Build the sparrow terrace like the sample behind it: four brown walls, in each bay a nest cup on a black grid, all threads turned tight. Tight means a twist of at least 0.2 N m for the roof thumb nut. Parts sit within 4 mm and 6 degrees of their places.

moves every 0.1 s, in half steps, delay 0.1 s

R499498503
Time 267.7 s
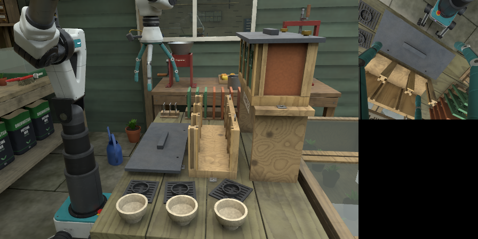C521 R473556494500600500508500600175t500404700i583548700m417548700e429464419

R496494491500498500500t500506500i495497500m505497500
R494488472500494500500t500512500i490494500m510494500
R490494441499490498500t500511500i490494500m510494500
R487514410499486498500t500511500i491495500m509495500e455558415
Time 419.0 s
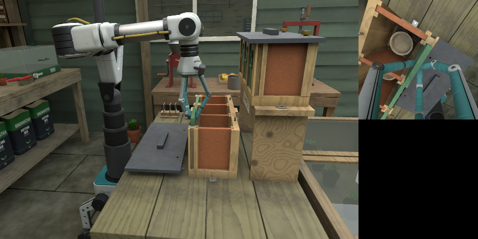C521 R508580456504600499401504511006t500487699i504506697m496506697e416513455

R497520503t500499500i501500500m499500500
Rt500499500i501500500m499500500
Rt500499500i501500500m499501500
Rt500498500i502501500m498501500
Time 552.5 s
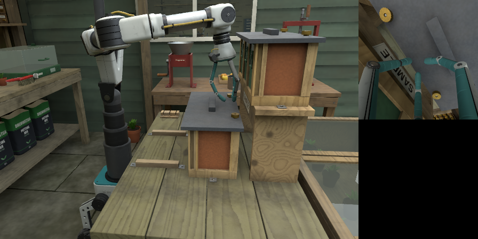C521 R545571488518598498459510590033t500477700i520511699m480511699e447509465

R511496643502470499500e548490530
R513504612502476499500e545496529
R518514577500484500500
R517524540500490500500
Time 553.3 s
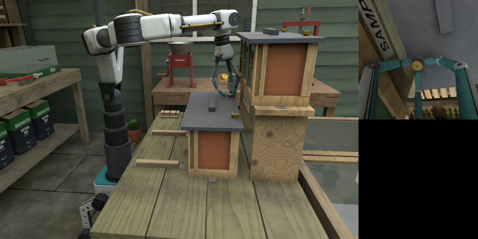C521 R550575515518598502441509580033t500477700i520511699m480511699e458508472

hold
Ri501501500
hold
Ri501501501
R499500503
R501502502t500504500i499500501m502499501
Rt500506499i494497500m507497500
Rt500506499i496498500m504498500
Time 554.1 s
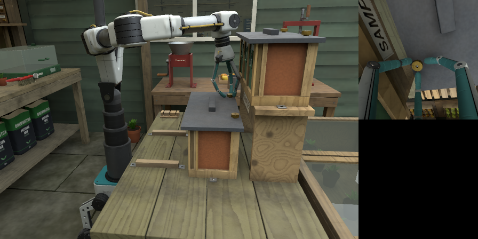C521 R550575515518598502441509580033t500478700i520511699m480511699e458508472

Rt500501500i496498501m505497500
Ri497498501m500499500
hold
Rt500513496i487493495m515492494
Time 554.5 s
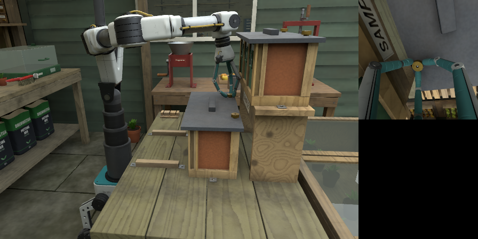C521 R550575515518598502441509580024t500480700i515508700m484509700e458508472

Rt500525490i473485487m530483486
R499500503500502500500t500534485i462478478m540477478
R498498505500510500500t500532486
R498498505500520500500t500531487m539476478
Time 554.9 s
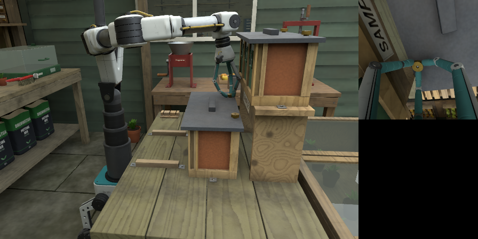C521 R550576515518598502441509580019t500483698i513507698m486509699e458508472

R498498505499528498500i463479480
R498498505499532498500m539476479
R498498505499534498500
R498498505500534500500
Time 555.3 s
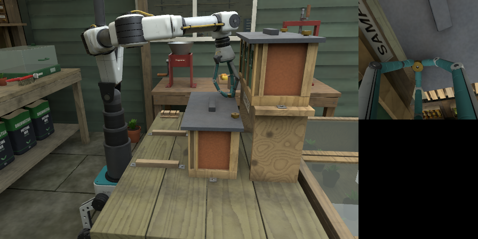C521 R550576515518598500451509587019t500483698i513507698m486508699e459508472

R498498505500534500500
R498498505500534500500
R498498505500534500500
R498498505499532498500
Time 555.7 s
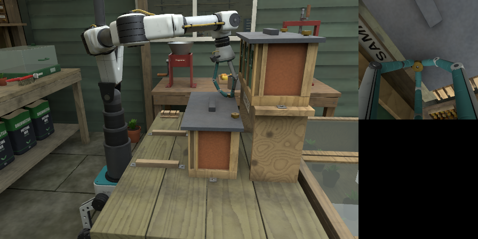C521 R550576515518598497468509594019t500483698i513507698m486508699e460507473

hold
R498498505499512498500
hold
R499498503500502500500
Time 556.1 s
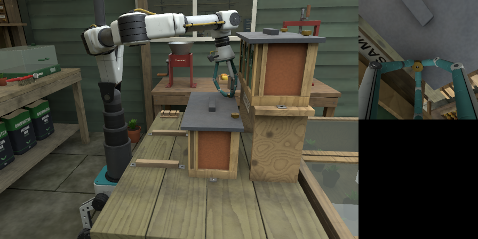C521 R550576515518598494481509598019t500483698i513507698m486508699e461507474

hold
hold
Rt500525490i470483485m532480484
Rt500510497i488493496m513492496
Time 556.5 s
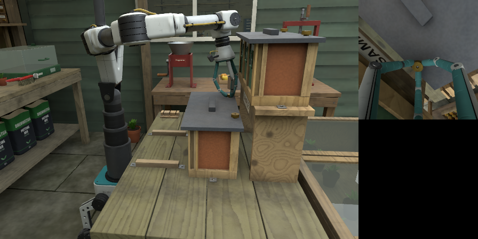C521 R550576515517598494482509598019t500483698i513508698m486508699e461507474

Rt500499500i500500501m500500501
Rt500499500i501500500m499501500
Rt500499500i501501500m499501500
Rt500499499i502501499m499501499
Rt500497499i503502500m498502499
hold
R497498503500498500500t500499500i503502501m498501500
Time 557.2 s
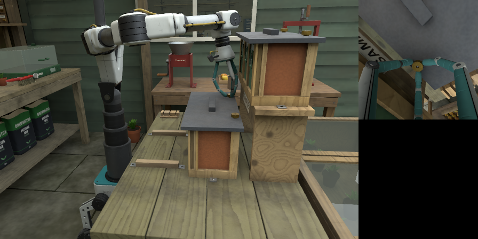C521 R551576515518598494482509598027t500478698i515509698m483511699e461507474

R496496502500486500500t500502500i503502501
R496494502500470500500i504502501
R496494500500456500500
R496494500500448500500m500499500
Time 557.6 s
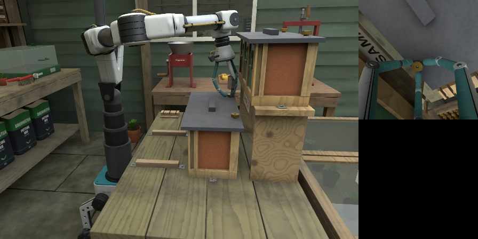C521 R550576515518598496474509596029t500480698i517510698m482511699e460507474

R497496499500444500500i501501501
R497496499500446500500i499500500e489506489
R500500500500460500500i498499500
R501502502499476498500t500501501
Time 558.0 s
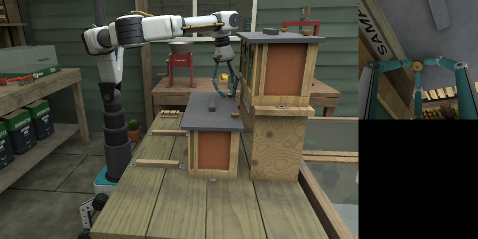C521 R550575515518598501447509584029t500480698i518511699m482510699e459508472

hold
hold
hold
Rt500500501i500500501m501500501
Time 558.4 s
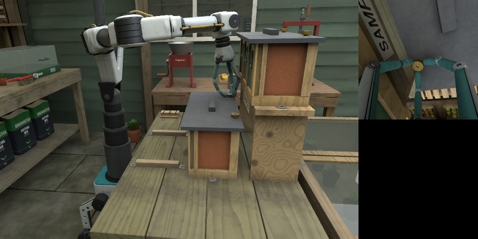C521 R551576515519598502441510580028t500480699i517510698m482510699e458508472

R499500503500500500500t500503501i498499501m503499501
Rt500504500m504498500
Rt500501500i497498501m505497500
Rt500505498i497497499m505497498
Rt500518494i481489493m519489492
Rt500530488i467481484m532481483
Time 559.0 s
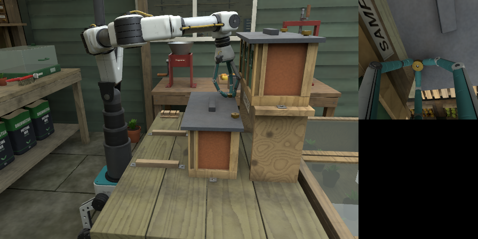C521 R551576515519598502441509580023t500481700i515509699m485508700e458508472

Rt500534485i462478479m537478479
R497498503500502500500t500533486
R497498503500510500500i465475480m536477480
R497498503500520500500t500532487
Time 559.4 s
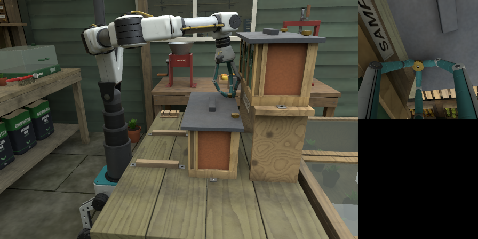C521 R551576515518598502441509580019t500484698i512510698m488508698e458508472

R495498504500528500500
R495498504500532500500
R497498503500532500500i466474481
R497498503500532500500
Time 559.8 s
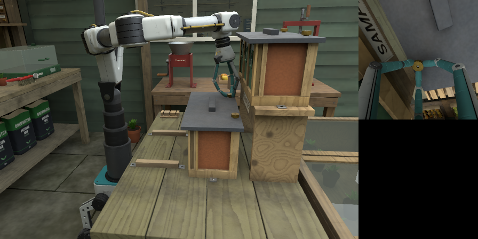C521 R551576515518598500451509587019t500483699i512510698m488508698e459508473

R497498503500534500500
R497498503499534498500
R497498503497534499500i467473481
R497498503497532499500
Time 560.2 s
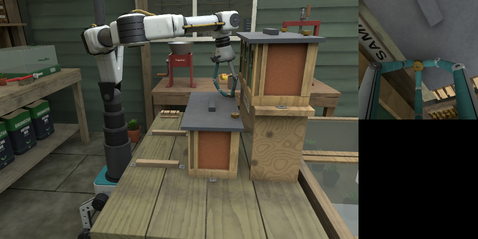C521 R551576515518598497467509594019t500483699i512510698m488508698e460507473

R497498503500524500500
hold
hold
R496498502500502500500
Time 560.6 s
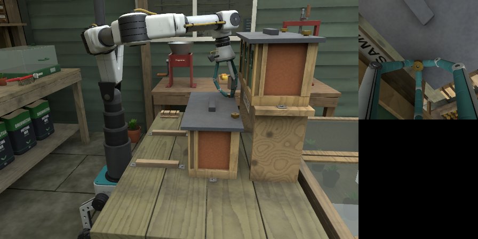C521 R551576515518598494481509598019t500483699i513509698m488508698e461507474

Ri467472481m535476481
hold
Rt500526490i472478486m528481486
Rt500510497i489491496m511492496
Rt500499500i500501500m500501500
R496498502t500499500i501501500m499501500
Rt500499500i502501500m499501500
Rt500499499i502501500
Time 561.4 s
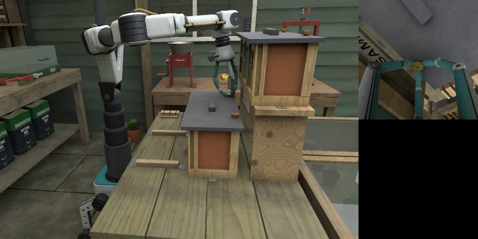C521 R551576515517598494482509598024t500481699i514511698m485510699e461507474

Rt500497499i504501500m499501499
Rt500498500i504502501m499501499
Ri504502501
R496494502500486500500i504502501
R496492502500468500500i505502501
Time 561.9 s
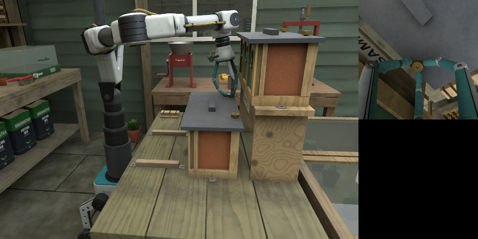C521 R551576515517598494482509598027t500478699i515511697m484511698e461507474

R496494502500454500500
R496494502500448500500t500499501i504500502m496501501
R497496499500446500500i502499502
R497498499500448500500
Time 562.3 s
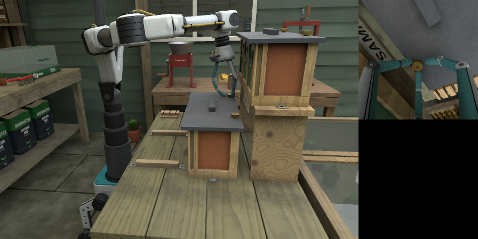C521 R550575515518598498463509593032t500478699i520513699m483511698e460508473

R497500499500460500500m499500501e492504491
R500502500i501499500
R500502500499488498500
R501502502
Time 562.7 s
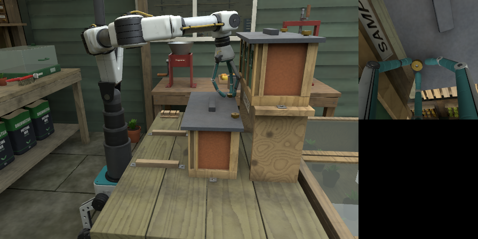C521 R550575515518598502442509581034t500477700i519512699m480512700e458508472

hold
Rt500503500i500498501m502499500
Rt500505500i495496501m505497500
Rt500505500i493495501
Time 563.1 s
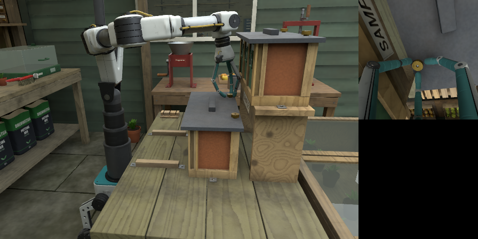C521 R550575515518598502441509580032t500478700i519511699m480511700e458508472

Rt500501500i496498500m505497500
Rt500502500i499499500m501499500
Rt500513495i486492494m514492494
Rt500525490i471483486m529483486
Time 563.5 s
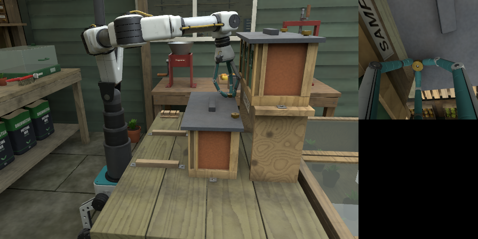C521 R550575515519598502441509580023t500481700i515509699m485509700e458508472

Rt500533485i460477478m539477478
R497498503500502500500i462476479
R498498505500510500500t500531487i464475480m537476479
R500498504500520500500m537475479
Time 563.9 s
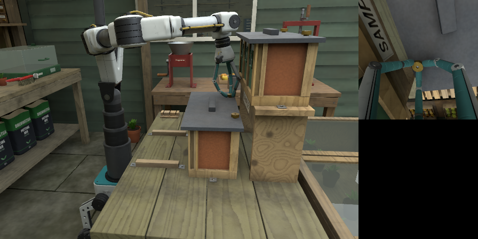C521 R550576515518598502441509580019t500483698i512509698m487509699e458508472

R500498504500528500500
R500498504499532498500
R500498504499532498500
R498498505499534498500i462478480m534473480
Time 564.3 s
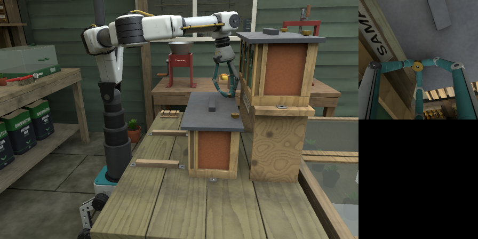C521 R551576515518598500453509588019t500483698i513507698m489510698e459508472

R498498505500534500500
R500498504500534500500i461480480m532472480
R500498504500532500500
R500498504498532501500
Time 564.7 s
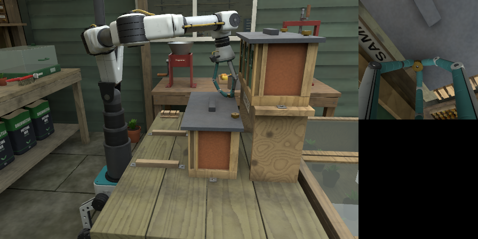C521 R551576515518598497470509595019t500483698i513507698m489510698e460507473

R499498503497524499500m532471480
hold
hold
R498498501500502500500m532470480
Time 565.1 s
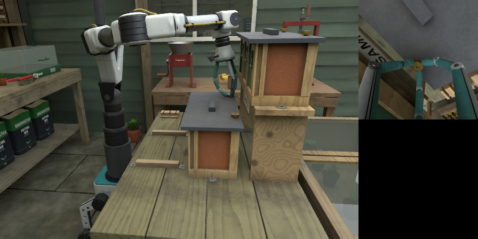C521 R551576515518598493481510598019t500483698i513507698m489510698e461507474

hold
Rm532469480
Rt500525490i469484485m528478485
Rt500510497i488493496m510490496
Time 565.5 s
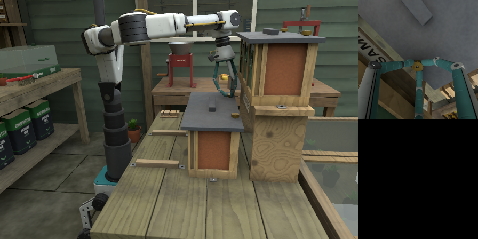C521 R551576515517598494482509598019t500483698i513507698m488510698e461507474

Rt500499500i500500501m499500500
Rt500499500i501501500m499500500
Rt500499500i501501500m499501500
Rt500498500i501501500m499500500
Rt500495500i505503500m495502500
Rt500493501i509505501m491503500
Rt500496500i510506501m493502500
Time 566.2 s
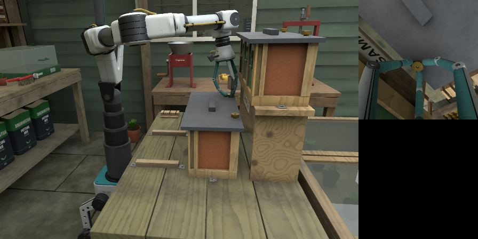C521 R551576515517598494482510598027t500478699i516509698m484512699e461507474

R497498503t500498500i510507502
Rt500499500i510507502m499499500
R495496504500486500500t500499501i509506503
R494494502500468500500i509506503
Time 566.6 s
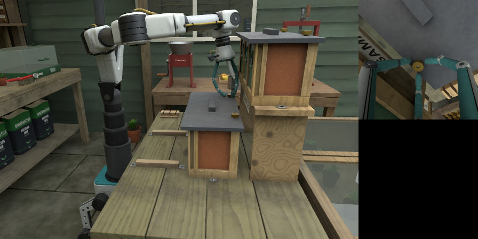C521 R551576515517598494482510598039t500474699i521512698m477514699e461507474

R494494501500454500500
R494496501500448500500t500502500i504502502m501499501
R496500500500446500500t500504500i498497501m503498501
R498502501500446500500i496496500e488508488
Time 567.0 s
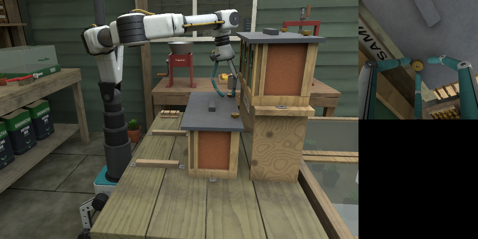C521 R550575515518598497464509593043t500473700i525516700m477513699e460507473

R500504500500458500500i498497499m503498499
R502504499i498498500m500500499
R501504502499488498500i499497500
hold
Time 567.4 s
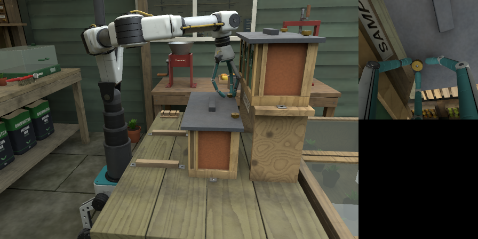C521 R550575515518598502443509581034t500477700i521513699m481511699e459508472

R499502503
Rt500503500i499499501m501499501
Rt500505500i495497501m506497501
Rt500505500i493496501m509495500
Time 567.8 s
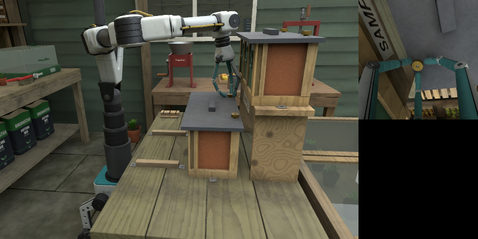C521 R550575515518598502441510580033t500478700i519511699m480512699e458508472

Rt500505500i496498501m506497500
Rt500505499i496498499m505497498
Rt500517494i481489492m520488491
Rt500528488i467480483m534480482
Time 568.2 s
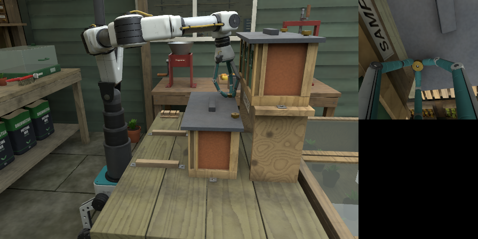C521 R550575515519598502441510580023t500482700i515509700m485509700e458508472

Rt500532486i462477479m539477478
Ri462477479m539477478
R497498503500504500500
R498498505500508500500
